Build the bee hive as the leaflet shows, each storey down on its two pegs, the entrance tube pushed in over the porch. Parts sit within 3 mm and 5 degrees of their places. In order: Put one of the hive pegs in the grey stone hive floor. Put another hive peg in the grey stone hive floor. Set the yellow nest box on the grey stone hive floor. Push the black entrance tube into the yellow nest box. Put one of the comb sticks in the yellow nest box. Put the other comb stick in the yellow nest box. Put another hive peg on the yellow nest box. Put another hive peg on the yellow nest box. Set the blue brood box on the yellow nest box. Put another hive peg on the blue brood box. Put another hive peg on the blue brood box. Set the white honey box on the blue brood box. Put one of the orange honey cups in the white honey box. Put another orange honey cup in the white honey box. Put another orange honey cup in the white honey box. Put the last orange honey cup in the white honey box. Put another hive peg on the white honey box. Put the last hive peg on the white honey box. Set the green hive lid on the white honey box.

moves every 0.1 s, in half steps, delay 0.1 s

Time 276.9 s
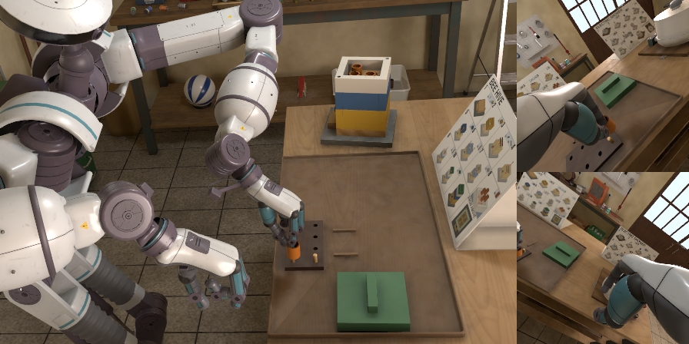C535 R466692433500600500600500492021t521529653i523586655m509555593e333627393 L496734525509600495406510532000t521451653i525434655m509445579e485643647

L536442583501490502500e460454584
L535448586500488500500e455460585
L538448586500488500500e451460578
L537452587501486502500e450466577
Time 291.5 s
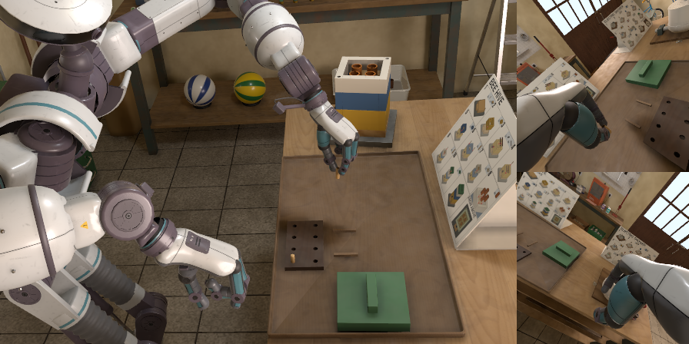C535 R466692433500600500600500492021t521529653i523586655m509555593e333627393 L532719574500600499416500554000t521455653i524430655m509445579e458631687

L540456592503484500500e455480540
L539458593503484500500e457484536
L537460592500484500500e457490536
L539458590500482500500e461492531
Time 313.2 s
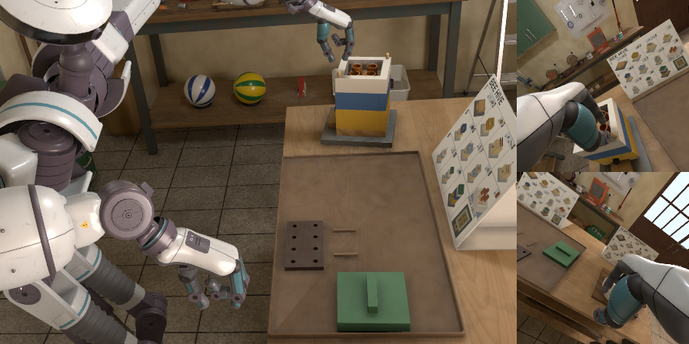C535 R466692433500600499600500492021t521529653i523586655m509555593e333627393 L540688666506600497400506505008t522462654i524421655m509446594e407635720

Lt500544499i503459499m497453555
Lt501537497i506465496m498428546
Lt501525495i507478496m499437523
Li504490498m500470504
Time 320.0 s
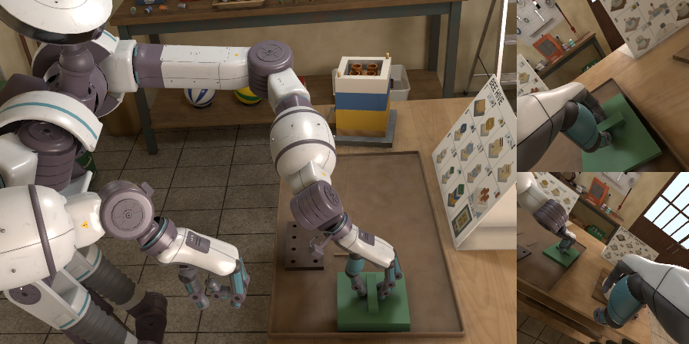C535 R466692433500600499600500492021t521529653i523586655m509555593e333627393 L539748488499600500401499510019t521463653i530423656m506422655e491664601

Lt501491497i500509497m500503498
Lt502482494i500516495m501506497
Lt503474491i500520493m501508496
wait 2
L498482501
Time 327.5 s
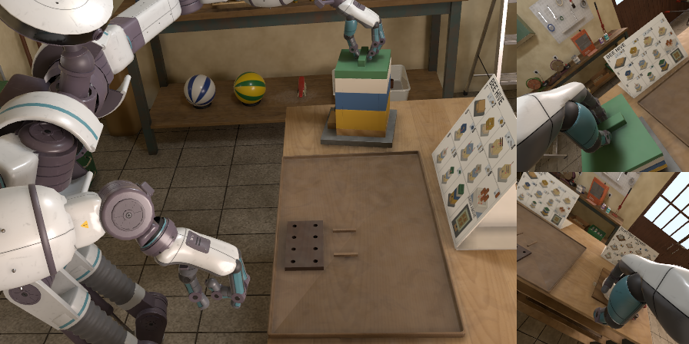C535 R466692433500600499600500492021t521529653i523586655m509555593e333627393 L561693677501600498403501523016t523461653i531425655m506424654e425645714

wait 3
L500500500
hold
hold
L500502500t502487497i499509497m500504499
Lt500501500i500501500m500501500
Li500499500m500499500
hold
Lt501500500i500499500m500499500
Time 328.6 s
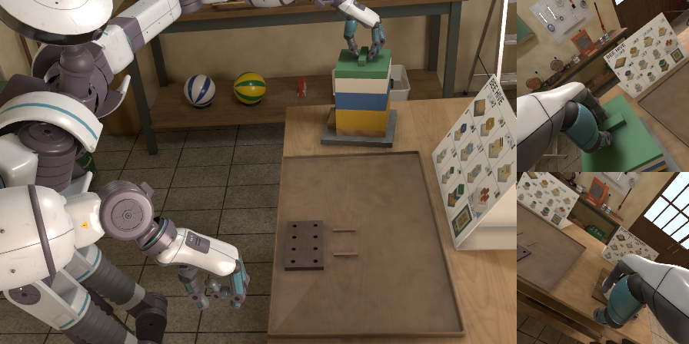C535 R466692433500600499600500492021t521529653i523586655m509555593e333627393 L561693677501600498403501523020t522463653i531423655m506423654e425645714

Lt500501500i500499500m500499500
Lt500504500i500495500m500495500
Lt499507500i500491499m500492500
Lt499505500i499491499m500494500
Li499496500
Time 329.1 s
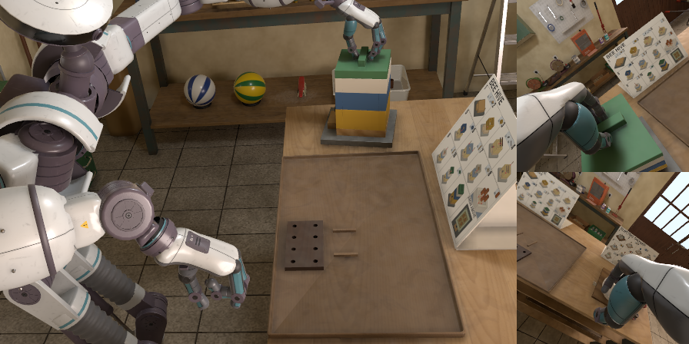C535 R466692433500600499600500492021t521529653i523586655m509555593e333627393 L561693677501600498403501523030t522468653i531417655m506417654e425645714

Lt499502500i499500500
hold
L500490500
L500474500i500501500
L496456498t500505500i500496500m499495500e499478498
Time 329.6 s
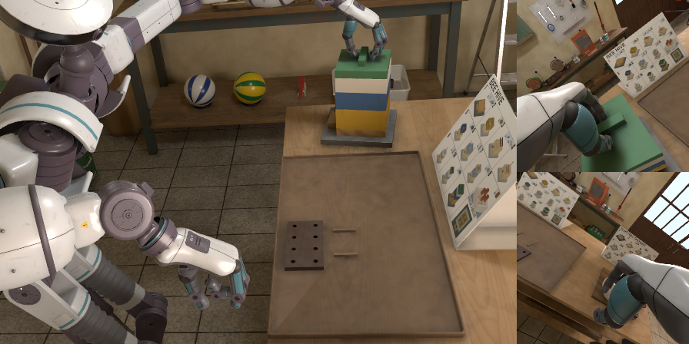C535 R466692433500600499600500492021t521529653i523586655m509555593e333627393 L561692677501600498403501523034t521470653i530415654m506415654e425645714

L488446494t500508500i500492500m499492500
L468448486t500510500i500489500m500489500
L439464478t500511500i500489500m500489500
L417470472t500511500i500489500m500489500
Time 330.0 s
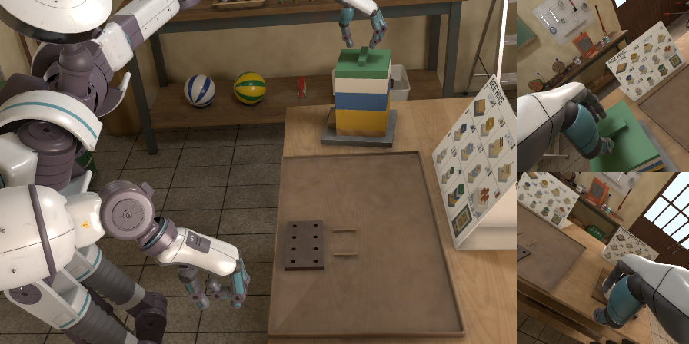C535 R466692433500600500600500492021t521529653i523586655m509555593e333627393 L556682675501600498403501523052t521479653i530406654m506406654e420642716

L406478467t500511500i500490500m500490500
L402482465t501506500i500493500
L403486462e432504522
L408490463e437502519
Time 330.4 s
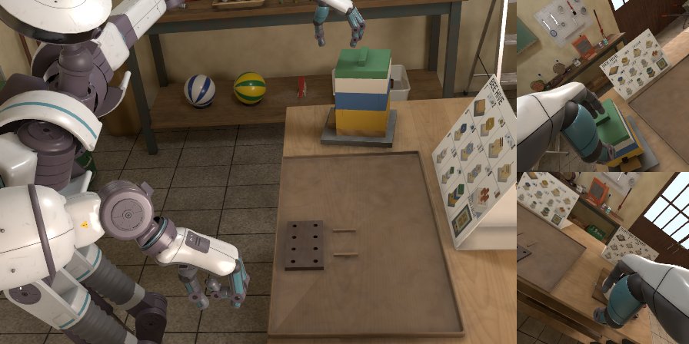C535 R466692433500600500600500492021t521529653i523586655m509555593e333627393 L535677668502600499403502523074t521490653i530395654m506395654e404643722

L415492465
L431496474
L453498483
L473502490
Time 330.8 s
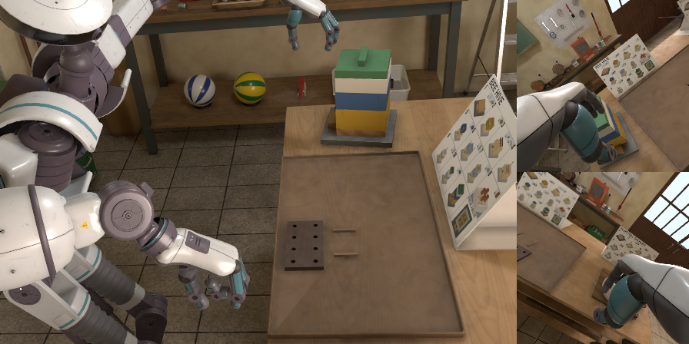C535 R466691433500600500600500492021t521529653i523586655m509555593e333627393 L519675661502600499403502523075t522490653i530395654m506394654e394645724

hold
hold
hold
hold
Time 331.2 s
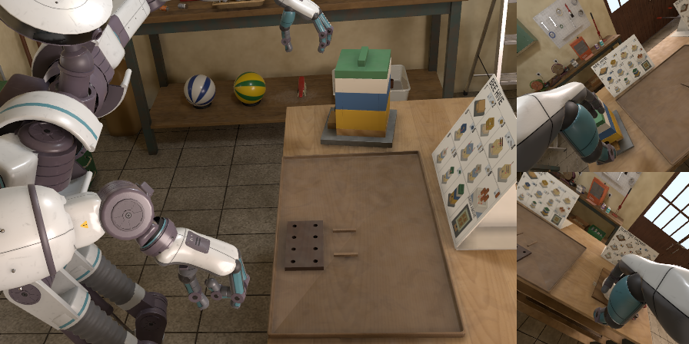C535 R466692433500600499600500492021t521529653i523586655m509555593e333627393 L516676660501600498403501523075t522490653i530395654m506394654e393645725

hold
hold
hold
L500500500
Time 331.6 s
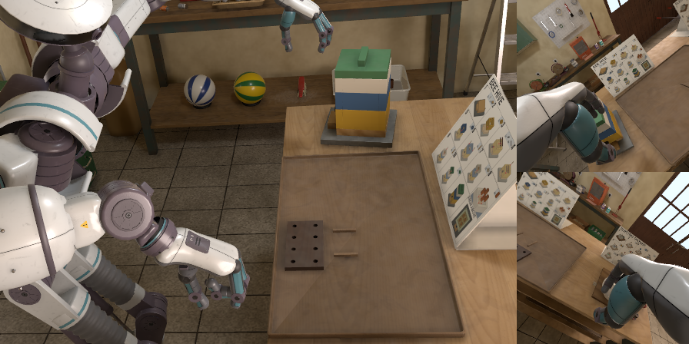C535 R466692433500600499600500492021t521529653i523586655m509555593e333627393 L516676661501600498403501523075t522490653i530395654m506394654e393645725

hold
hold
hold
hold
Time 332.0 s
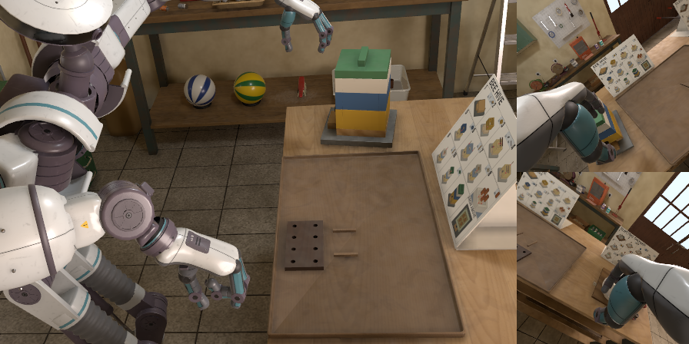C535 R466692433500600499600500492021t521529653i523586655m509555593e333627393 L516676660501600498403501523075t522490653i530395654m506394654e393645725

done
